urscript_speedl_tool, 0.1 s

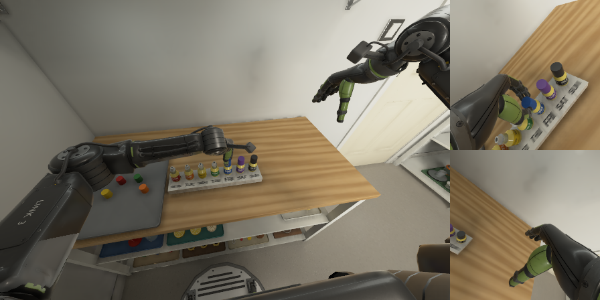R 318 240 420, 0 100 0, -15 0 99, 96, tips 15 -12 123, 21 106 124, 4 106 125, -13 107 122, -28 104 102. L 10 470 405, 4 100 0, -20 1 -98, 20, tips 15 -29 124, 23 -64 125, 6 -64 124, -10 -42 56, -22 -42 51. Base. Camera 1359, 0 71 70, 100 0 0

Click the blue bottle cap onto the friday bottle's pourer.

speedl(in_tool([0.000, 0.000, 0.000, 0.00, 0.00, 0.00]), a=5) # right
rq_move(0) # right
set_thumb([0.000, 0.000, 0.000]) # right
set_index([0.000, 0.000, 0.000]) # right
set_middle([0.000, 0.000, 0.000]) # right
set_ring([0.000, 0.000, 0.000]) # right
set_little([0.000, 0.000, 0.000]) # right
speedl(in_tool([0.000, 0.006, -0.006, 0.00, 0.00, 0.00]), a=5) # left
rq_move(242) # left
set_thumb([0.000, 0.000, 0.000]) # left
set_index([0.000, 0.000, 0.000]) # left
set_middle([0.000, 0.000, 0.000]) # left
set_ring([0.000, 0.000, 0.000]) # left
set_little([0.000, 0.000, 0.000]) # left
set_base([0.000, 0.000, 0.00])
